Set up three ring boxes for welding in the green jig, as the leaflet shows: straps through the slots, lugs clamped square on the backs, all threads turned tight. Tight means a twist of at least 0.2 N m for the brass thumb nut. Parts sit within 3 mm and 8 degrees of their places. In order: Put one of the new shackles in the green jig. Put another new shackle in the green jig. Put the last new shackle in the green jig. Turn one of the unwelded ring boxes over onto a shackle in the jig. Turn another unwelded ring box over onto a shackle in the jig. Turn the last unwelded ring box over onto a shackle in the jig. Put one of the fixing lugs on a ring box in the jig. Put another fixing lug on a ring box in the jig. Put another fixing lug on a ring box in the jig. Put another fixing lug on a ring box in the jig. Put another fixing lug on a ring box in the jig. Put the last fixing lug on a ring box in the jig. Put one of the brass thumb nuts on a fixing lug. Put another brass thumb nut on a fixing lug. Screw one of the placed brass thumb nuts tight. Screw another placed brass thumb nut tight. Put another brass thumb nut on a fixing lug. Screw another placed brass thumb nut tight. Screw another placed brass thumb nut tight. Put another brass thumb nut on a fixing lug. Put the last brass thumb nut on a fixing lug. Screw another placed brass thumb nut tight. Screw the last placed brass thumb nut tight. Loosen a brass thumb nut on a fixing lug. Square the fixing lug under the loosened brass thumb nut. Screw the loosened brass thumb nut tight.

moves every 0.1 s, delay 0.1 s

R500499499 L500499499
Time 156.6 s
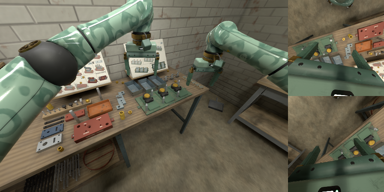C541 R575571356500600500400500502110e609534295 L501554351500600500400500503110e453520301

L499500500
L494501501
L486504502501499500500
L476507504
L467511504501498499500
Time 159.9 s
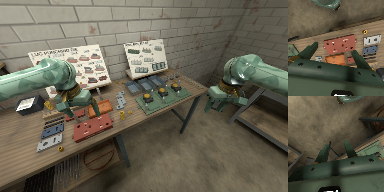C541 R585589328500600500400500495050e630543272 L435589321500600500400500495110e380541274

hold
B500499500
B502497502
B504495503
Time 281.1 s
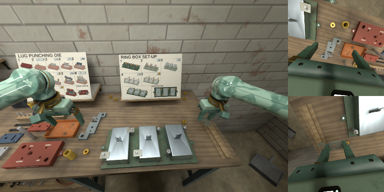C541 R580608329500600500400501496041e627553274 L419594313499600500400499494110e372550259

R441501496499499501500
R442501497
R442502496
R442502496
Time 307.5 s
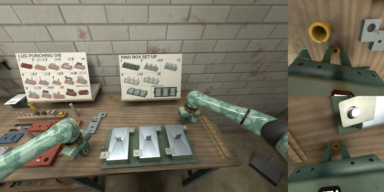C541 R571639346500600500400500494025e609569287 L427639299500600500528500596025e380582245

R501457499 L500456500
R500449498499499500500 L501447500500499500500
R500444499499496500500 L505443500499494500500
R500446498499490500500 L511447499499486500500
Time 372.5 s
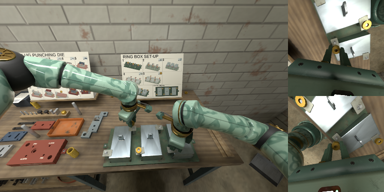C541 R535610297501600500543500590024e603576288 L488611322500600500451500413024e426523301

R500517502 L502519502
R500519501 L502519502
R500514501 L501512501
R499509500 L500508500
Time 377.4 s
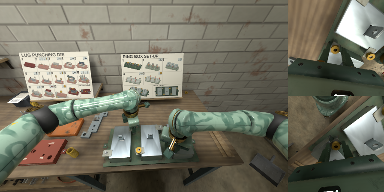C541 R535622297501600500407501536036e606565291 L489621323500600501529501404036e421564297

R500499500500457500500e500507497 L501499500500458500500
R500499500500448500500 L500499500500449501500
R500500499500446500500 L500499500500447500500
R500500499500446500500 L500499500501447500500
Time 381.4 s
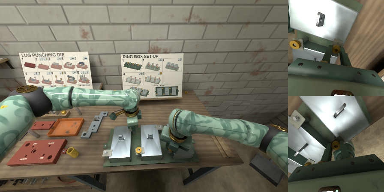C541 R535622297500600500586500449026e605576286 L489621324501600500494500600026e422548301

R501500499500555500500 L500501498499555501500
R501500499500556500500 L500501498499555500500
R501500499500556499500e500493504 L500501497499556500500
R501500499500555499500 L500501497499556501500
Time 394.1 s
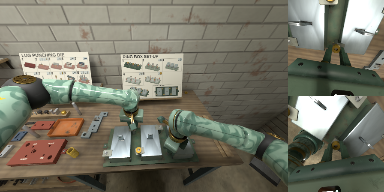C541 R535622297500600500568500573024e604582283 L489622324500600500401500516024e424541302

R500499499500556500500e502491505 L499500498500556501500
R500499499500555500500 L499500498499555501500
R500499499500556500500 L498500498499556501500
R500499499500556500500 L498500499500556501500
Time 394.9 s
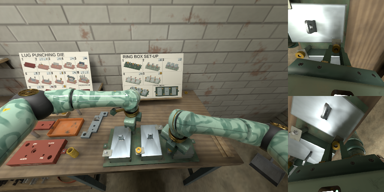C541 R535622297500600500566500425024e605574287 L489621324501600500527500596024e421551300

R500500499500556500500e501494502 L498501500500556501500
R500500499500556500500 L498501500500556501500
R500500499500556500500 L499501500500556501500
R500500499500555500500 L499501500500555501500
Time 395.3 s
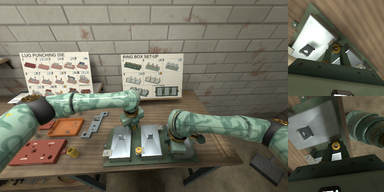C541 R535623298501600500487500401024e606571289 L489622324501600500589499545024e421556299

R500500499500555500500e501495502 L499501500500555501500
R500500499500556500500 L500501500500556501500
R500500499500556500500 L500501500500556501500
R500500499500555500500 L501501500499556501500
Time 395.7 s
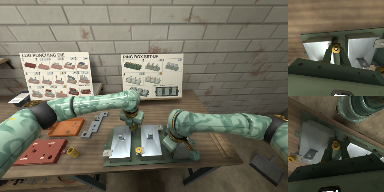C541 R535623298501600500418501443024e606568290 L489622324501600500593499464024e421560298

R500500499500555500500e501496502 L501501499499556500500
R500500499500555500500 L501501499500555500500
R500500499500552500500 L502501499500552500500
R500500499500533500500 L502501498500533500500
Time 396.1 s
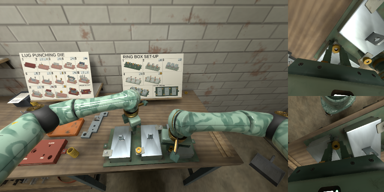C541 R535623298501600500402501522024e606565291 L488621324500600500536500407024e421564297

R500500499500512500500 L502501498500512500500
hold
hold
L500499499500500500500
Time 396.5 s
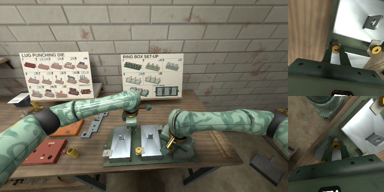C541 R535623298501600500413501550024e606564292 L488621324500600500507501400024e421565296

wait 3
R500500498500500500512 L501500498500500500512
R500500498500497500500 L502501498500497500500
R500499499500479500500 L502501498500479500500
R500499500500459500500 L501500499500459500500
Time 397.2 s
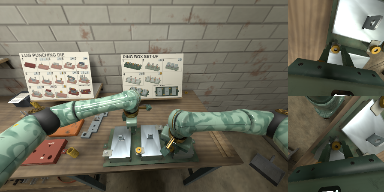C541 R535623297501600500412501548036e606564292 L489622324500600500508500400036e422566297

R500500500500449500500 L500500500500450500500
R500500500500447500500 L499499500501448500500
R500499500500447500500e500508496 L499499500501448500500
R500499500500447500500 L500499500501448500500
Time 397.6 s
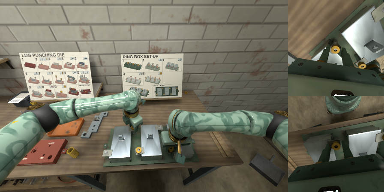C541 R535623297501600500402501481036e606565291 L489622324500600500570500428036e421562298

R500500500500447500500 L500499500500448500500
R500500500500447500500 L500499500500449500500
R500500499500447500500 L500500500501449500500
R500500499500447500500e500509496 L500500500501448500500
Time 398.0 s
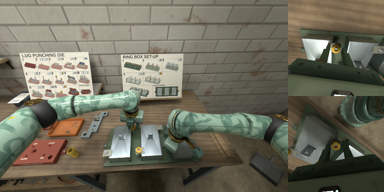C541 R535623298501600500445500416036e606568290 L489622324500600500600500498036e421558299

R500499500500447500500 L500499499500448500500
R500499500500446500500 L500499500500448500500
R500500500500447500500 L500499500501449500500
R500500499500447500500e499509496 L500499500501449500500
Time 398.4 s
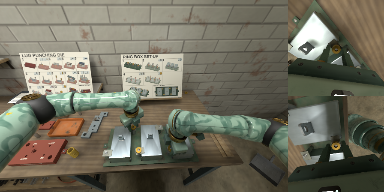C541 R535623298501600500523499403036e606571289 L489622324500600500572500569036e421554300

R500500499500447500500 L500499499500448500500
R500500499500447500500 L499499500500448500500
R500500500500447501500 L500499500500448500500
R500499500500447501500e499510494 L500500500500448499500
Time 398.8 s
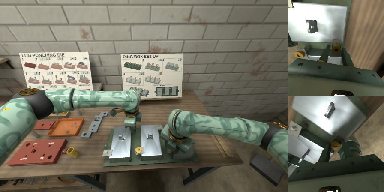C541 R535623297501600499586499448036e605574287 L489622324500600500503500600036e422550301

R500499500501447500500 L500500500501448500500
R500500500501446500500 L500499500501448500500
R500500500500446500500 L500499500500448499500
R500499499500447500500e497510495 L500499499500448499500
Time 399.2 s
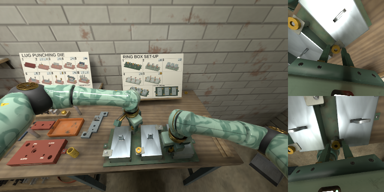C541 R535623298501600500596499526036e605578285 L489622324500600501431500573036e423545302

R500500499500447500500 L500499500500448500500
R500500499500447500500 L500499500500448500500
R500500500500447500500 L500499500501448500500
R500500500500446500500e496511493 L499499500501448500500
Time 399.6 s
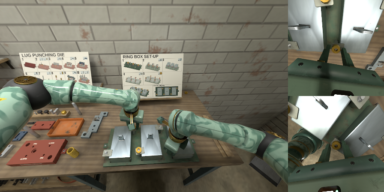C541 R535622297501600500549500587036e604581283 L489622324500600500400500504036e425540302

R500499500500447500500 L500499500500448499500
R500499499500451500464 L500499500500451499464
R500500499500468500500 L500500499500469500500
R500500500500488500500 L500499500501488500500
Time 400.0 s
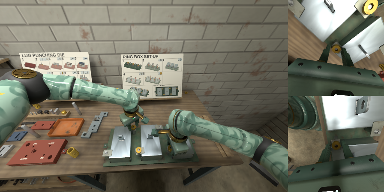C541 R535622297501600500473501596027e602585281 L489622324500600500426500433027e427535303

R500500499500497500500
hold
hold
hold
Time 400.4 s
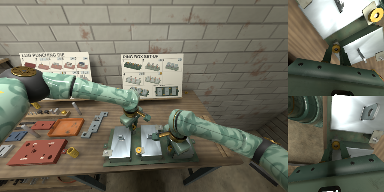C541 R535622298501600500462500592024e602586281 L489622324500600500434500425024e427534302

hold
R500500499500524500500e501499500 L501499500500522500500
R500500499500547500500 L501500500500544500500
R500500499500554500500 L501500499500553500500
R500500499500555500500 L500500499499554500500
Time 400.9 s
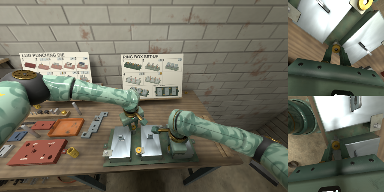C541 R535623298501600500506500600024e603585282 L489622324500600500409500458024e426537302

R500500499500555500500e503492505 L500500499499553501500
R500500499500554500500 L500500498499552501500
R500500499500555500500 L500500498499552501500
R500500499500555500500e503493503 L499500498500552501500
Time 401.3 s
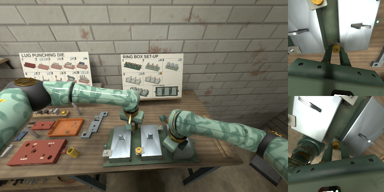C541 R535622297501600500577500564024e604580284 L489622324501600500406501535024e424542302

R500500499500556500500 L499500498500553501500
R500500499500555500500 L499500498499552501500
R500500499500555500500 L498500498499552501500
R500500499500555500500e502494503 L498501498500552501500
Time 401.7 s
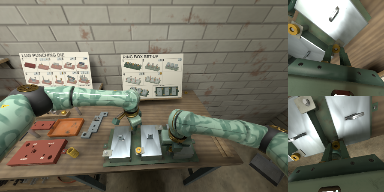C541 R535623298500600500599500486024e605576286 L489622324501600500459500591024e422547301

R500500499500554500500 L498501499500552501500
R500500499500554500500 L498501499500552501500
R500500499500555500500 L498501499500552501500
R500500499500555500500e501495502 L498501499500551501500
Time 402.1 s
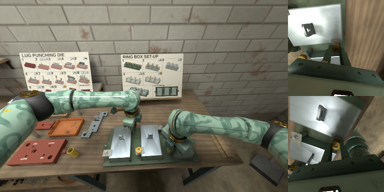C541 R535623298500600500557500418024e606573288 L489622324501600500536499593024e421552300

R500500499500555500500 L498501500500552501500
R500500499500555500500 L498501500500552501500
R500501499500555500500 L499501500500552501500
R500501499500555500500e501496502 L499501500500552501500
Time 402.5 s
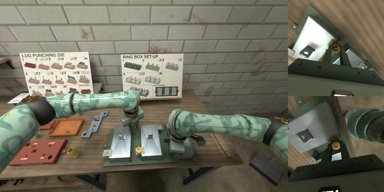C541 R535623298501600500477500403024e606570289 L489622324501600500591499541024e421556299

R500501499500554500500 L499501500500552501500
R500501499500555500500 L500501500500553501500
R500500500500495500500 L500500500500496500500
hold
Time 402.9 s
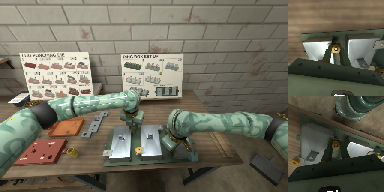C541 R535623298501600500419501442024e606567291 L489622324500600500597499476025e421560298

hold
R500500500500500500500
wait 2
L500499499500505500500
L500499499500511500500
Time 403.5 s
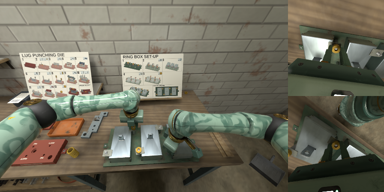C541 R535623298501600500435501424024e606568291 L489622324501600500600499498024e421559299

L500499500500511500500
hold
hold
R500500500500519500500
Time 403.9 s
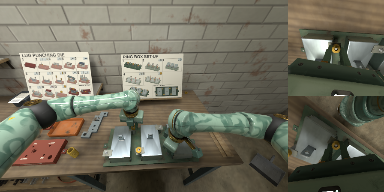C541 R535623298501600500435501424024e606568291 L489622324501600500599499488024e421559299

R500500500500538500500e500498501
R500500500500545500500
R500500500500546500500
R500500500500546500500
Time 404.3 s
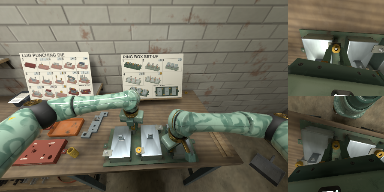C541 R535623298501600500409501459024e606566291 L489622324501600500599499488024e421559299

R500500500500544500500
R500500500500500500500 L500500500500500500500
hold
hold
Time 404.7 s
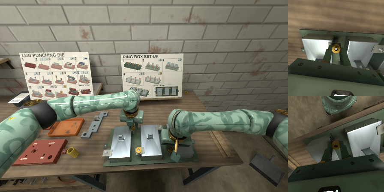C541 R535623298501600500400501500025e606564292 L489622324501600500599499488024e421559299

hold
hold
R500500499500499500500
R500500499500505500500
R500500499500511500500
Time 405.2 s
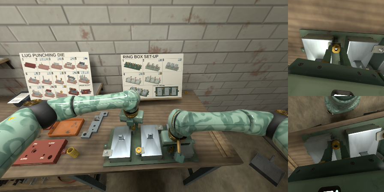C541 R535623298501600500400501494024e606564292 L489622324501600500599499488024e421559299

R500500500500510500500
hold
hold
hold
hold
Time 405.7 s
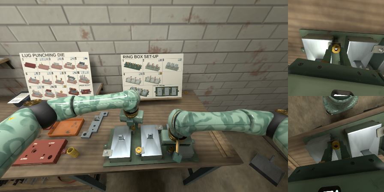C541 R535623298501600500400501502024e606564292 L489622324501600500599499488024e421559299

R500500500500502500516 L500500500500500500516
hold
hold
hold
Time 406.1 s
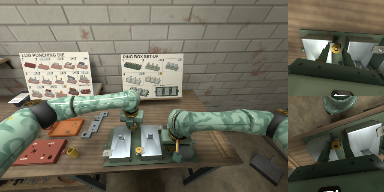C541 R535623298501600500400501503040e606564292 L489622324501600500599499488040e421559298

R500492499 L500492499
R500480499 L500480499
R507471503 L496469498500498500500
R518467508e516478495 L489462495501495501500
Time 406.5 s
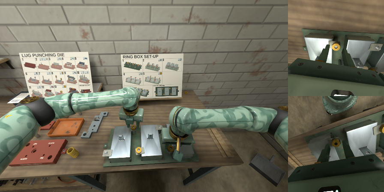C541 R535617298500600500400500504040e606561293 L488616324501600500599499488040e420557299

R533474511499495499500e527482483 L475467490501489501500
R547486511498487498500e535490471 L459481484502482502500
R554495505496477497500e535494465 L448493480503478503500
R556497497494467495500 L444498478503476503500
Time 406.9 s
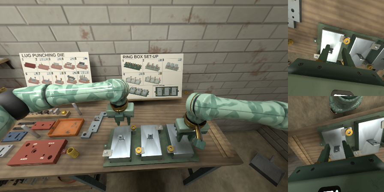C541 R551608302502600498400502491040e617554286 L475605319499600503600501508040e409546297

R558496493493460494500 L444498477502475503500
R558496491492458494500 L444497477502475504500
R557496491492459494500 L444497478502476504500
R558496492493458493500 L443497478503476504500
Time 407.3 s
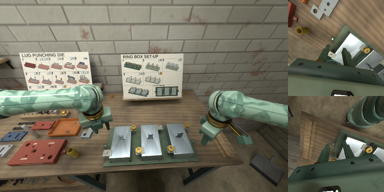C541 R575606299512599492422504437040e630550270 L452604310493600507590504543040e390542284

R557496492494458493500 L443498477503475504500
R556496492495459492500 L444497477503475503500
R554495494497461492500 L445497477502476503500
R552495496500463491500 L444497477502476504500
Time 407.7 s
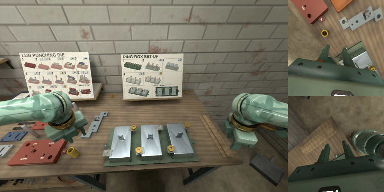C541 R600605296526597495473503404040e638545253 L428603301487599508569504572040e374539264

R551496497502463491500 L444498476502475504500
R550496496503463491500 L444498476503475504500
R549495496503463492500 L444498477503476504500
R548495497503464492500e493480445 L446497477503477503500
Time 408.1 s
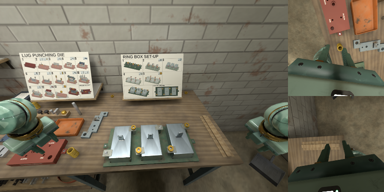C541 R621603295535593515528505404040e641535232 L404602291479598506539502592040e365540240

R547495498503464492500e489486449 L453498480502479503500
R545495497503465492500e487489452 L464499485501484503500
R535496493503471493500e487491460 L477499490501490502500
R517497489502481495500e489493471 L490499496
